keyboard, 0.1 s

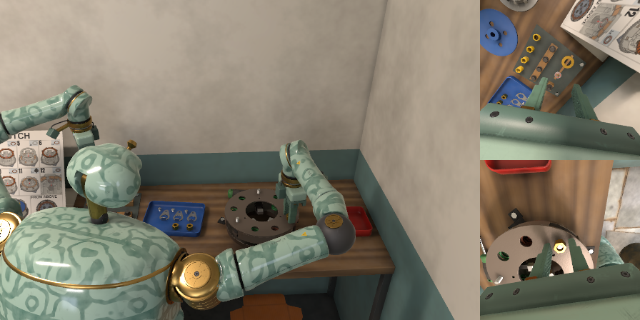R 162 878 1044, 0 100 0, 25 0 -97, 30. L -460 791 1183, 0 100 1, -45 0 89, 44. Base. Camera 991, 1 55 84, 100 -2 0

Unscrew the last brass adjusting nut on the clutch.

R> s1 e13
